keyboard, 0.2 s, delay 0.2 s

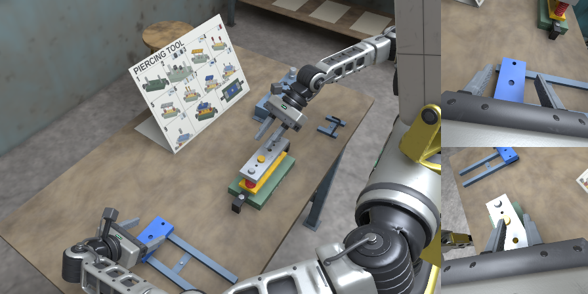R 121 728 702, -58 68 -45, -61 0 79, 32. L -182 811 467, 48 56 67, 81 0 -58, 77. Base. Camera 879, 0 73 68, 100 0 0

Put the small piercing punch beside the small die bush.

R> d10 f3 w52 e18 l1 z5
